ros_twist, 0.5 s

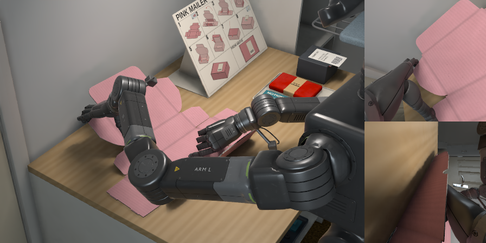R 498 -47 14, 75 2 -66, -2 100 0, 57, tips 15 -3 124, 15 95 126, 6 43 74, -10 40 66, -21 39 59. L 688 138 79, 0 -1 -100, -100 -1 0, 96, tips 15 37 106, 20 -130 106, 4 -130 108, -12 -131 104, -31 -125 83. Base. Camera -302 944 1044, 54 -60 -59, -75 -67 0

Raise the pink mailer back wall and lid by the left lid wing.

right_twist: {linear: {x: -0.001, y: 0.000, z: 0.000}, angular: {x: 0.01, y: 0.00, z: 0.00}}
right_gripper: {position: 0.057}
right_thumb: {thumb_x: 0.000, thumb_y: 0.000, thumb_z: 0.002}
right_index: {index_x: -0.002, index_y: 0.002, index_z: 0.001}
right_middle: {middle_x: 0.000, middle_y: 0.000, middle_z: 0.000}
right_ring: {ring_x: 0.000, ring_y: 0.000, ring_z: 0.000}
right_little: {little_x: 0.000, little_y: 0.000, little_z: 0.000}
left_twist: {linear: {x: -0.122, y: 0.011, z: 0.129}, angular: {x: 0.01, y: -0.02, z: -0.14}}
left_gripper: {position: 0.096}
left_thumb: {thumb_x: 0.000, thumb_y: 0.000, thumb_z: 0.000}
left_index: {index_x: 0.001, index_y: 0.001, index_z: 0.002}
left_middle: {middle_x: 0.000, middle_y: 0.000, middle_z: 0.000}
left_ring: {ring_x: 0.000, ring_y: 0.000, ring_z: 0.000}
left_little: {little_x: 0.000, little_y: 0.000, little_z: 0.000}
cmd_vel: {linear: {x: 0.000, y: 0.000}, angular: {z: 0.000}}
